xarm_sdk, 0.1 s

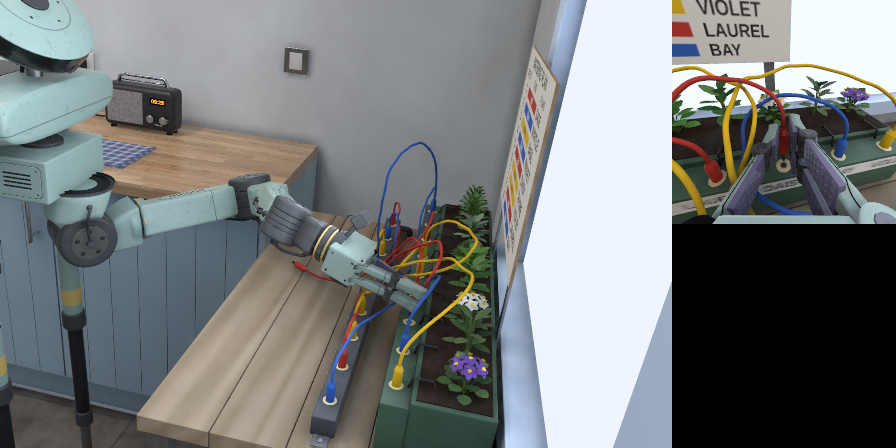R 881 -153 139, 93 -25 -26, -26 -97 0, 11. Base. Camera 849 -1046 628, -11 91 -40, 98 16 10
arm.set_servo_cartesian([880.7, -153.1, 139.3, -179.7, -75.0, -15.5])
arm.set_gripper_position(77)
base.move(0.0, 0.0, 0.0)

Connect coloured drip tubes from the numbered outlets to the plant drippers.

arm.set_servo_cartesian([880.7, -153.1, 130.4, -180.2, -75.0, -14.9])
arm.set_gripper_position(0)
